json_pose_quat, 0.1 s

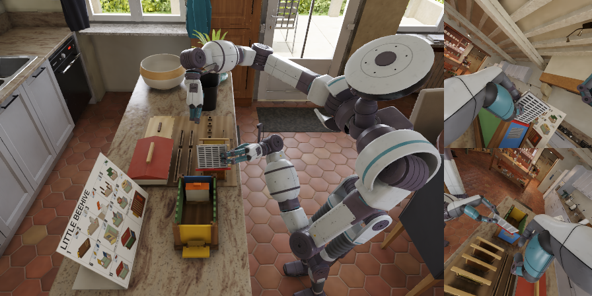R 663 -249 1257, 0 -1 -100, 17 99 -1, 9, tips 24 37 133, 26 79 135, 9 54 93. L 567 -91 1172, 98 0 -17, -9 -87 -49, 0, tips 22 -45 153, 30 -64 154, 6 -64 154. Base. Camera 712 767 1986, -12 -74 -66, -99 14 2
{"right": {"position": [0.663, -0.249, 1.257], "rotation": [0.000, -0.085, -0.996, 0.003], "gripper": 0.009, "thumb": [0.024, 0.037, 0.133], "index": [0.026, 0.079, 0.135], "middle": [0.009, 0.054, 0.093]}, "left": {"position": [0.567, -0.091, 1.172], "rotation": [0.164, -0.740, 0.197, -0.622], "gripper": 0.000, "thumb": [0.022, -0.045, 0.153], "index": [0.030, -0.064, 0.154], "middle": [0.006, -0.064, 0.154]}, "base": [0.000, 0.000, 0.000]}

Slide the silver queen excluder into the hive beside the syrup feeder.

{"right": {"position": [0.664, -0.249, 1.257], "thumb": [0.024, 0.038, 0.133]}, "left": {"position": [0.570, -0.088, 1.179], "rotation": [0.229, -0.714, 0.247, -0.613], "thumb": [0.022, -0.056, 0.149], "index": [0.030, -0.056, 0.151], "middle": [0.006, -0.061, 0.153]}}
